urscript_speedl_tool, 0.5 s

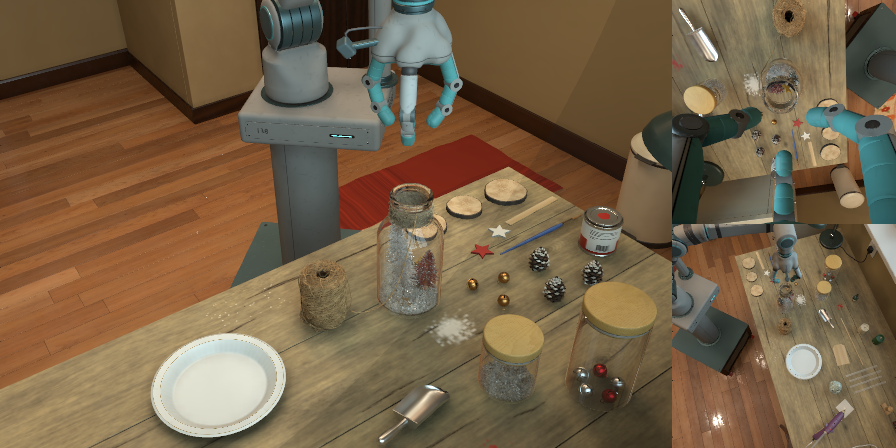R 94 527 977, 0 100 0, 15 0 99, 60, tips 0 -40 179, 34 20 179, -34 20 179. Camera 889, -2 59 81, 100 4 0

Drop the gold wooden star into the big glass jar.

halt
